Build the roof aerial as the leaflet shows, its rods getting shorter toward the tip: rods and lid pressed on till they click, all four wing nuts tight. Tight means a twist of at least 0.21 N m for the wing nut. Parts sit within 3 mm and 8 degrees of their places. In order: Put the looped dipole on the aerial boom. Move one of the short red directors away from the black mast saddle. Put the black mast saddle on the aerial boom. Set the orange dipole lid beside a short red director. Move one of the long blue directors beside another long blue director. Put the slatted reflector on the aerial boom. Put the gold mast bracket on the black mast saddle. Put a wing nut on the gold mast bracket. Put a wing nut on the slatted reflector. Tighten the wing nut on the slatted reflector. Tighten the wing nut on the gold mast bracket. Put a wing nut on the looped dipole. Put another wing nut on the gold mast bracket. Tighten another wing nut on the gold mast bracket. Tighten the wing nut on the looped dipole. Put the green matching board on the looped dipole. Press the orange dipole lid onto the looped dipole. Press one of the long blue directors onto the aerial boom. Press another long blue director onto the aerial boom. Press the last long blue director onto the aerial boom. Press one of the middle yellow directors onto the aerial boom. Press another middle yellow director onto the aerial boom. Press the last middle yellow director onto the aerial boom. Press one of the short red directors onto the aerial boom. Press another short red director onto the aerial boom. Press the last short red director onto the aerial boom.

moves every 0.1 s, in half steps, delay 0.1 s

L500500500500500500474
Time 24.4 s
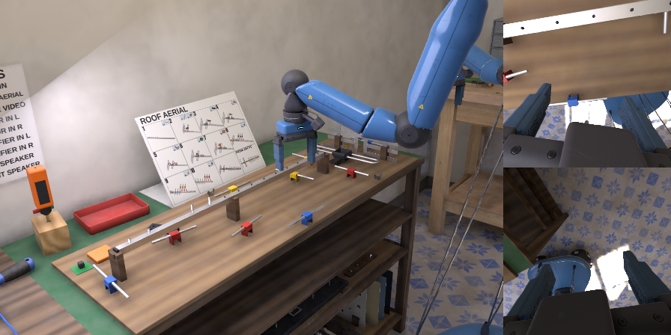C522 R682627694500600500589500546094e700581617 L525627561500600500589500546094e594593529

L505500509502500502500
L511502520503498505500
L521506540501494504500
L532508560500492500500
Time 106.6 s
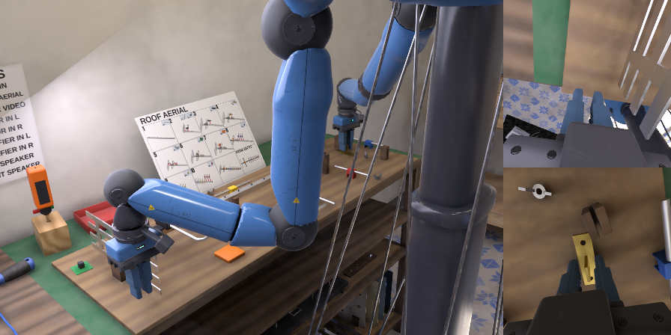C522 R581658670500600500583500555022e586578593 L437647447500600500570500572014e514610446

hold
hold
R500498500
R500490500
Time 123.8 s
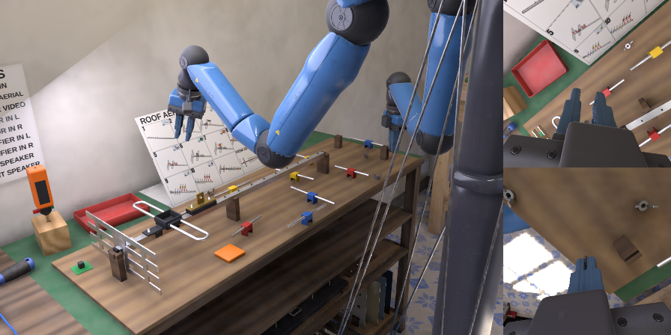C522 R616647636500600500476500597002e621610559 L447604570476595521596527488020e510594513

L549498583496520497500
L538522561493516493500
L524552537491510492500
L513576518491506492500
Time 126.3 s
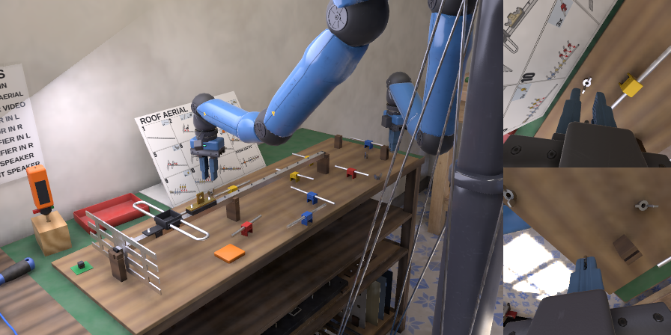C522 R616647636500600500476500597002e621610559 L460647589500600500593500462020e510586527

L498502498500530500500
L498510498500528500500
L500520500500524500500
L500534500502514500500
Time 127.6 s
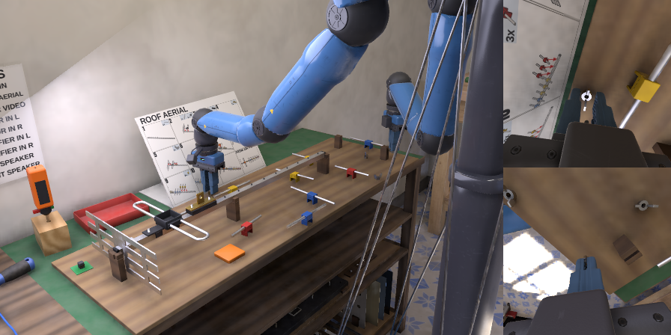C522 R616647636500600500476500597002e621610559 L460659589500600500580500440020e508585527

L500500500
hold
hold
L502492500
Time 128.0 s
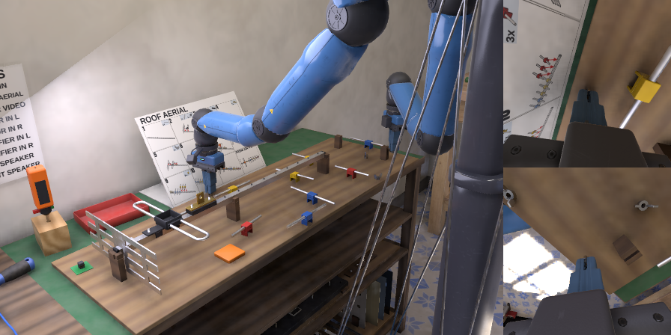C522 R616647636500600500476500597002e621610559 L460659589500600500580500440002e508585527

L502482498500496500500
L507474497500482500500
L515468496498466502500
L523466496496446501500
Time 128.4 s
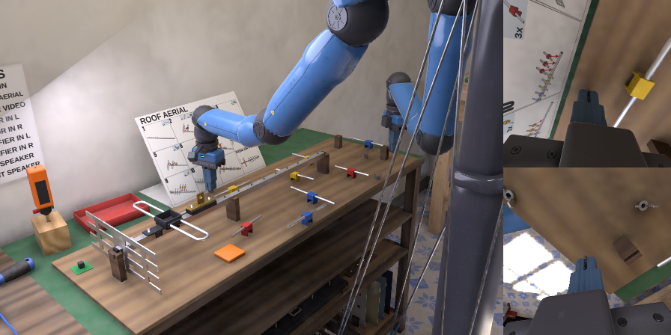C522 R616647636500600500476500597002e621610559 L460655589500600500584500445002e509586526

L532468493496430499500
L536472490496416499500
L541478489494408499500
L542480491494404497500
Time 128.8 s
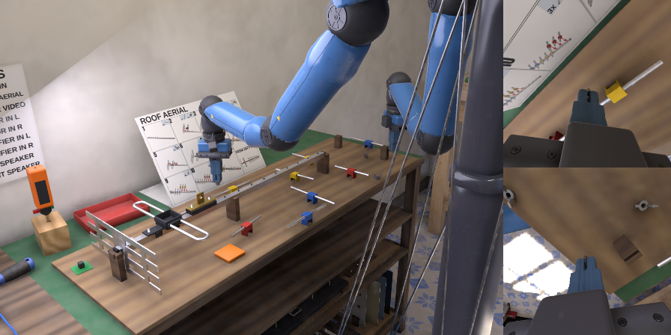C522 R616647636500600500476500597002e621610559 L467649587500600498600500493003e514590524

L542480491496404497500
L542480489497404495500
L544482489497404495500
L544480493497404495500
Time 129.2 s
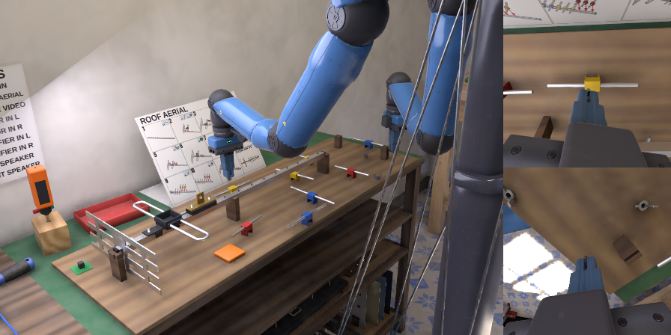C522 R616647636500600500476500597002e621610559 L476644585505600496578499562002e518593522

L544480493499404494500
L542480493501404494500
L542482493501404494500
L542482493501404494500
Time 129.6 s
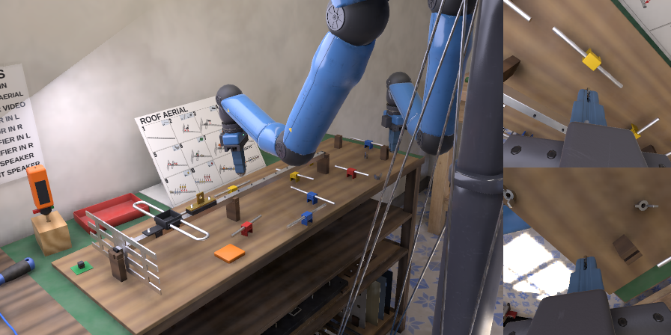C522 R616647636500600500476500597002e621610559 L486640584510600501516498599002e522597517

L542480493501404494500
L539480495501404494500
L539480495503404496500
L539480495505404497500
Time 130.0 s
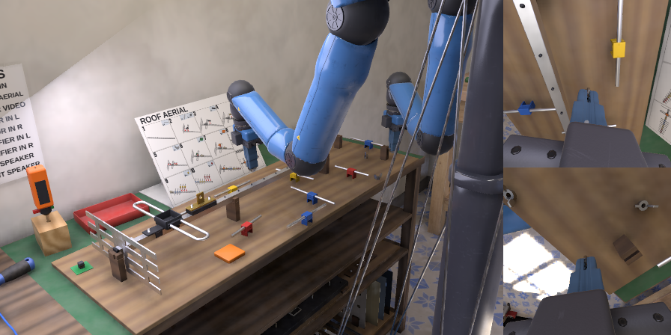C522 R616647636500600500476500597002e621610559 L495635582510599509445498584002e528601511

L538482494505404497500
L536484494502406498500
L534488494502412500500
L527494495500428500500
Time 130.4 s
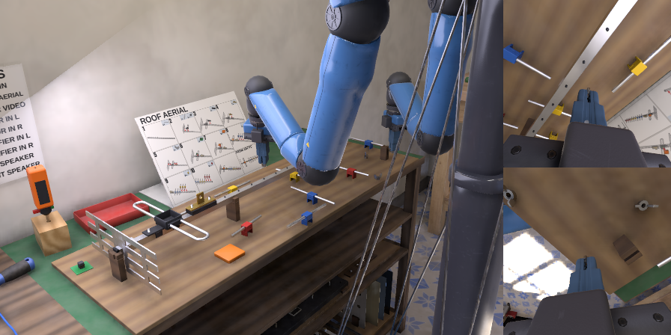C522 R616647636500600500476500597002e621610559 L503631581501599517403497526002e534605505

L519502495496446497500
L513508498496466497500
L506510499496484499500
L502506498496494499500
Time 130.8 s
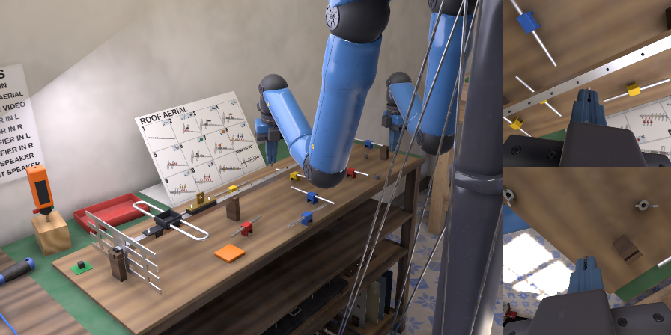C522 R616647636500600500476500597002e621610559 L508631580495599515401497484002e538606504

hold
hold
R500496500 L500494500
R500484500e500484498 L500482500e500484500
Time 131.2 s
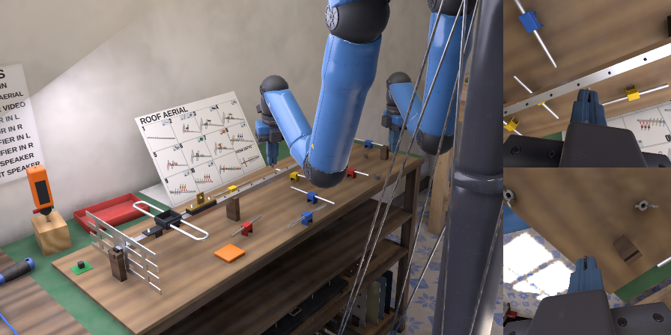C522 R616647636500600500476500597002e621610559 L508632580495599513402497481002e538606504

R500468500e500466498 L500468500e500466498
R502454498e500458500 L500456500e500458500
R502446498e500460502 L500448498e499458504
R500452500e500460502 L500452500e500460502
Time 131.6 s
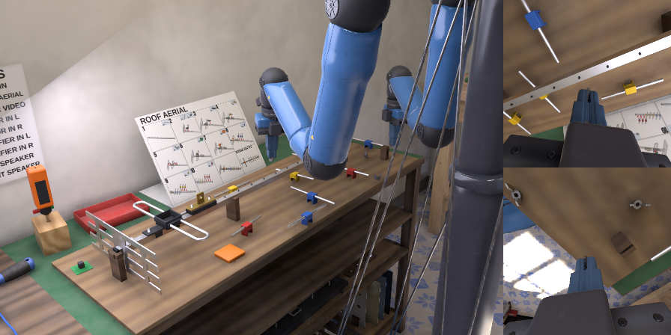C522 R616641636500600500476500597002e621604559 L508626580495599513402497481002e537600504

R500460500e500460500 L500458500e500460500
R500462500e500460498 L500462500e500460498
R500460500e500460498 L500460500e500460498
R500462500e500460498 L500462500e500460498
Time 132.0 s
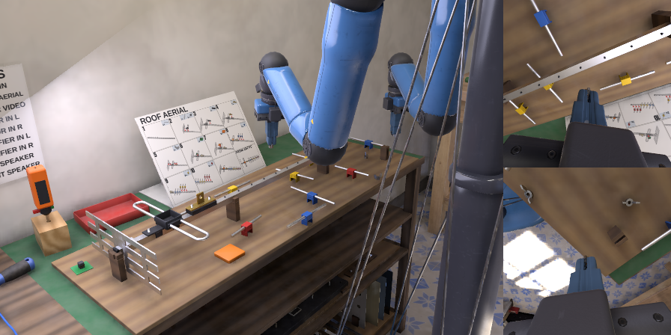C522 R616631636500600500476500597002e621595560 L508616580495599513402497481002e537591505

R500472500e501460496 L500472500e501462494
hold
R500498498
hold
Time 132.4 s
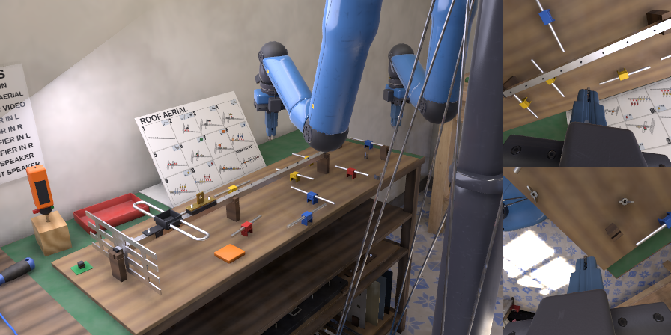C522 R616625636500600500476500597002e621587559 L508610580495599513402497481002e538583504

hold
hold
B500501500
B500504500
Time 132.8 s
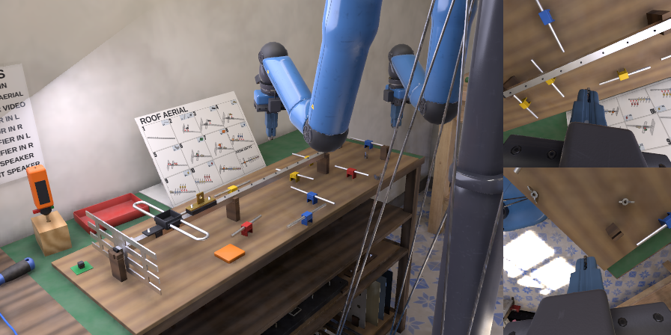C522 R616625636500600500476500597002e621588559 L508610580495599513402497481002e538583504

B500510500
B500517500
B500524500
R495496495 B500530500
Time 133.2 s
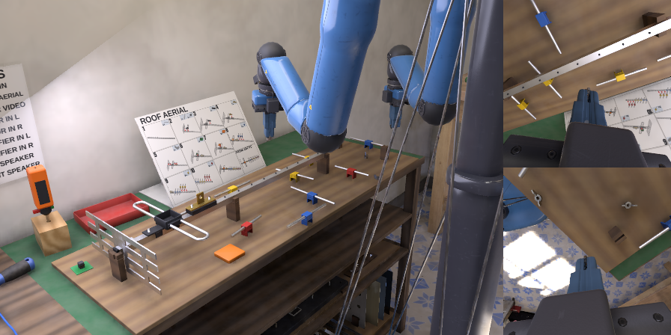C522 R614626633500600500476500597002e619588556 L506610578495599512402497481002e535583501

B501536500
B501542500
B500547500
B500551500
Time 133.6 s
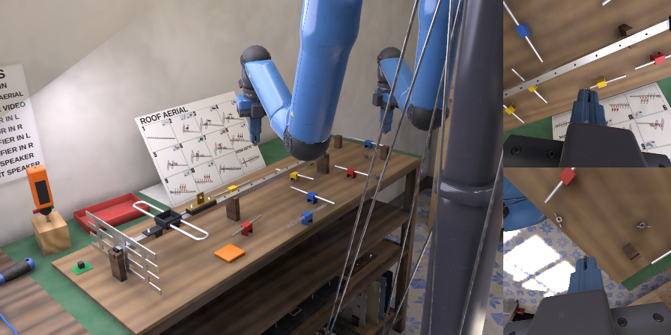C522 R602625622500600500476500597002e608588545 L495610566495599513402497481002e524583490

B500555500
B501558500
B501560500
B501562500
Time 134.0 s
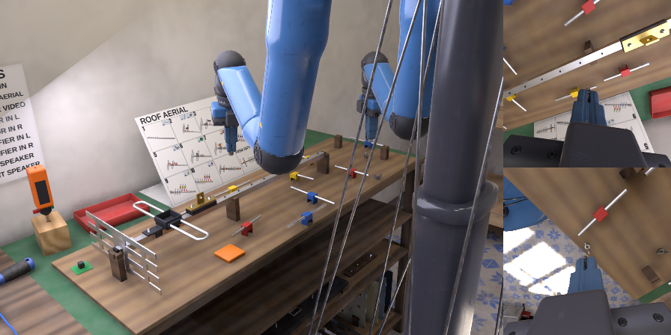C522 R586625604500600500476500597002e591588527 L478610548495599513402497481002e507583472

B500563500
B500563499
B500562499
B501560500
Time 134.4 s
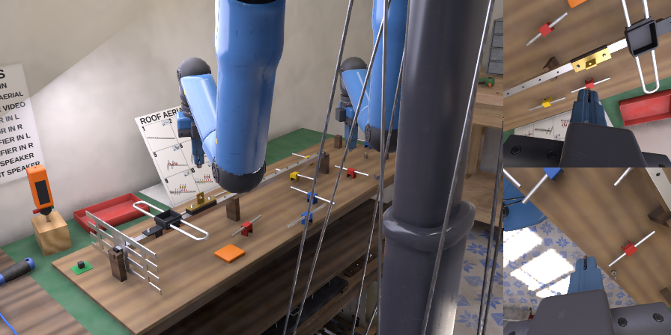C522 R566625584500600500476500597002e572588507 L458610528495599513402497481002e488583452

B501558500
B500554500
B500551500
B501546500
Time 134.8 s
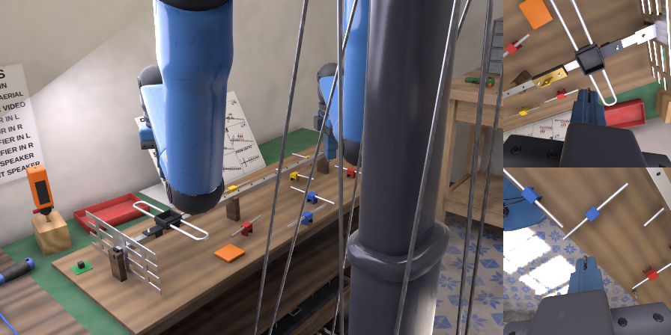C522 R548625565500600500476500597002e554588489 L440610510495599513402498481002e470583434

B501541500
B500536500
B500530500
B500523500
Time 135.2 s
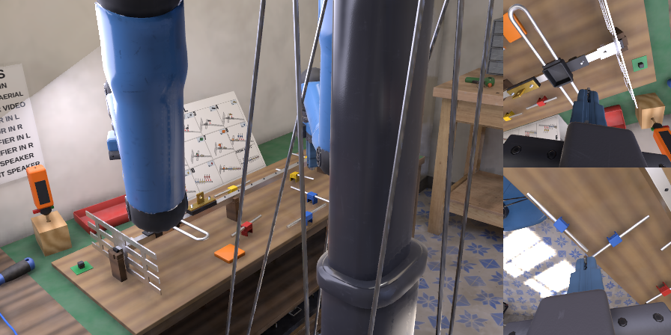C522 R535625552500600500476500597002e540588475 L427610496495599513402498481002e456583420

B500516500
B500510500
hold
hold
